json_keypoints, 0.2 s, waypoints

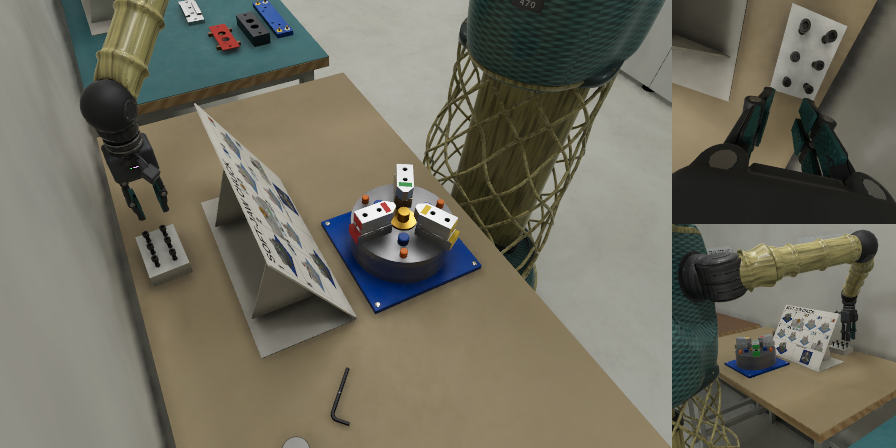R 866 -448 107, 0 1 -100, 91 -42 0, 35. Base. Camera 1197 246 832, -53 -37 -76, -58 81 1
{"arm": {"points": [866.3, -448.5, 227.3, 841.5, -436.3, 107.3, 891.3, -459.4, 107.3]}, "base": [0.0, 0.0, 0.000]}

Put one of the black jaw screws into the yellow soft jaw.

{"arm": {"points": [869.6, -433.3, 220.3, 851.3, -424.8, 100.3, 888.6, -441.5, 100.4]}}
